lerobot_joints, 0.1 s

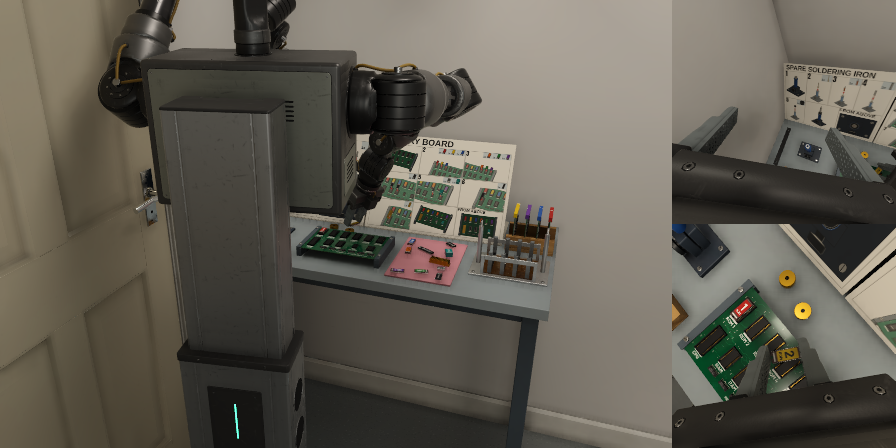R joints 85 19 -124 87 -30 -8 -77, 583 -95 75, 24 34 -91, 79 -61 -2, 35. L joints 145 -2 -125 121 -73 -4 -167, 552 140 498, 74 31 -60, 5 -91 -41, 110. Torso joints 837. Base. Camera -1029 -364 749, 90 18 -39, 19 -98 -1
{"right_j1.pos": 84.7, "right_j2.pos": 19.5, "right_j3.pos": -123.9, "right_j4.pos": 86.9, "right_j5.pos": -29.9, "right_j6.pos": -8.4, "right_j7.pos": -76.7, "right_grip.pos": 32, "left_j1.pos": 145.4, "left_j2.pos": -2.1, "left_j3.pos": -125.2, "left_j4.pos": 120.5, "left_j5.pos": -72.8, "left_j6.pos": -4.3, "left_j7.pos": -166.7, "left_grip.pos": 100, "t1.pos": 837.4, "forward.pos": 0.0, "left.pos": 0.0, "turn_left.pos": 0.0}

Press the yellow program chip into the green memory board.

{"right_j1.pos": 83.1, "right_j2.pos": 16.3, "right_j3.pos": -124.9, "right_j4.pos": 80.1, "right_j5.pos": -24.6, "right_j6.pos": 3.1, "right_j7.pos": -93.8, "right_grip.pos": 23, "left_j1.pos": 145.3, "left_j2.pos": -2.2, "left_j3.pos": -125.2, "left_j4.pos": 120.6, "left_j5.pos": -72.8, "left_j6.pos": -4.4, "left_j7.pos": -166.5, "left_grip.pos": 100, "t1.pos": 839.2, "forward.pos": 0.2, "left.pos": 0.0, "turn_left.pos": 0.0}
